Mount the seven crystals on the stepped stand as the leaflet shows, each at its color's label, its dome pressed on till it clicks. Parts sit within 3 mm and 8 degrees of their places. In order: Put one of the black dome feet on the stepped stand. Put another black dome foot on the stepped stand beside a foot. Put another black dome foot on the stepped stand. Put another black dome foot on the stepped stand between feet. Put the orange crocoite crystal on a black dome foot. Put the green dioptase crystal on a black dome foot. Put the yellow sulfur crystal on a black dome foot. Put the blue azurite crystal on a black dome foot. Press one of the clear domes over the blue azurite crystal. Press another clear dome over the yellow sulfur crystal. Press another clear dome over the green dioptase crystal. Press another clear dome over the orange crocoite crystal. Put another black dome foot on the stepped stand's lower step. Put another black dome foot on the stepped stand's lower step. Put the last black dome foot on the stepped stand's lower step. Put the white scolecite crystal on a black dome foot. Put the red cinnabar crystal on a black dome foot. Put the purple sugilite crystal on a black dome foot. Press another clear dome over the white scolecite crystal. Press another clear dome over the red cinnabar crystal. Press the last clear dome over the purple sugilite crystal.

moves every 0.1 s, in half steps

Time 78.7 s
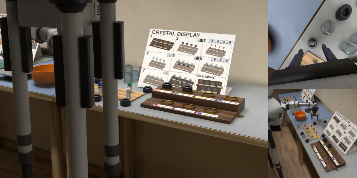C517 R457622725500600500594500534064e402557654

R502512501
hold
hold
hold
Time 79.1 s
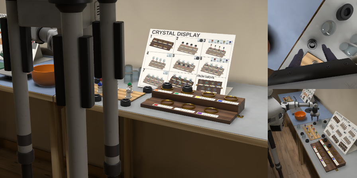C517 R457624725500600500594500535064e402558654

R500518500
R498538499
R500546500
R500540500
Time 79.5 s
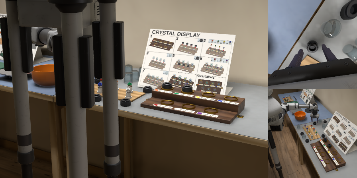C517 R457631725500600500594500534064e402561655

R500530500
R500518500
hold
R501502498
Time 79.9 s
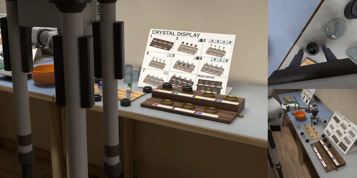C517 R457634725500600500594500534064e403563655

hold
hold
R500500500500500500475
hold
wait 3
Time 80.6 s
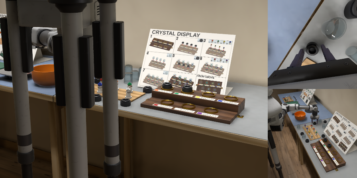C517 R457634725500600500594500534052e403563655

hold
R500498500
R500480500
R504460498
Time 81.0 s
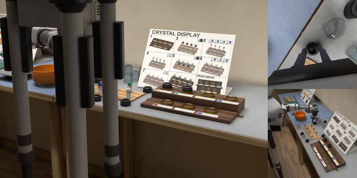C517 R457633725500600500594500534042e403562655

R521444486500504500500
R542440471500508500500
R566452455500512500500
R581468446500514500500e514486508
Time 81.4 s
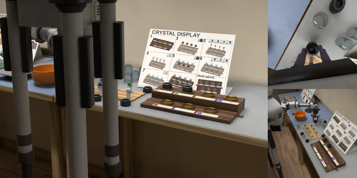C517 R463622721500600500595500531042e403556655

R588482439500516500500e522494514
R590486440500516500500e525498516
R591488438500516500500e533494520
R590490440500516500500
